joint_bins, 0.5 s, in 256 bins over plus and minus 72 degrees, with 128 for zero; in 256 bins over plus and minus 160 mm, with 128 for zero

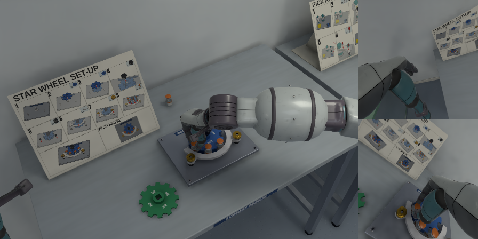R joints 138 74 -100 111 63 -68 57, 753 -441 64, 0 0 -100, 97 -26 0, 7, tips 22 38 153, 24 74 155, 9 56 79. L joints 142 43 -76 102 75 -93 57, 777 144 314, 0 1 -100, -100 -1 0, 119, tips 22 14 152, 30 -130 154, 6 -130 154. Torso joints 294. Camera 267 107 946, 49 -49 -72, -75 -66 -6

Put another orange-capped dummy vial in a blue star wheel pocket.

129 128 129 127 129 127 127 25 127 121 129 127 135 129 128 128 128 128 128 128 128 128 128 128 255 128 128 128 128 128 128 128 128 128 128
